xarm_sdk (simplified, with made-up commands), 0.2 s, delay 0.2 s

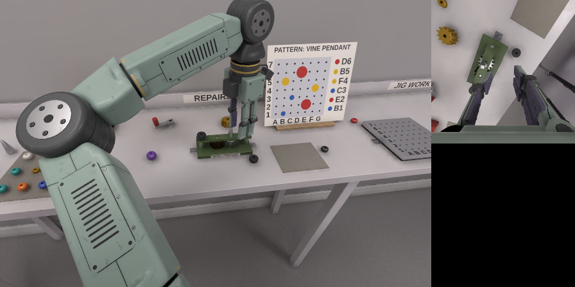R 685 -66 121, 0 0 -100, -84 -55 0, 42. Camera 240 0 444, 76 0 -66, -1 -100 0
arm.set_servo_cartesian([684.5, -66.1, 120.5, -179.8, -0.1, -57.0])
arm.set_gripper_position(297)

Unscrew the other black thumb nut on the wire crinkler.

arm.set_servo_cartesian([696.5, -27.9, 120.4, -180.0, 0.2, -107.0])
